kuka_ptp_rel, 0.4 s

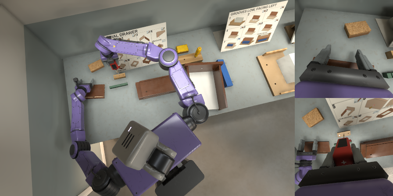R joints 96 18 82 61 64 106 33, 621 -107 1062, 0 0 -100, -42 -91 0, 46. L joints 48 22 123 57 53 36 -23, 720 112 869, 63 -43 -64, -57 -82 0, 78. Torso joints 839. Base. Camera 109 -9 2008, 20 -14 -97, -60 -80 -1

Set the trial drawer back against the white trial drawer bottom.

R: PTP_REL {A1 0.04, A2 0.08, A3 0.02, A4 0.22, A5 -0.03, A6 0.01, A7 0.14}
R: GRIP(36.3)
L: PTP_REL {A1 -1.01, A2 -2.66, A3 0.12, A4 -5.40, A5 3.90, A6 -3.53, A7 -4.36}
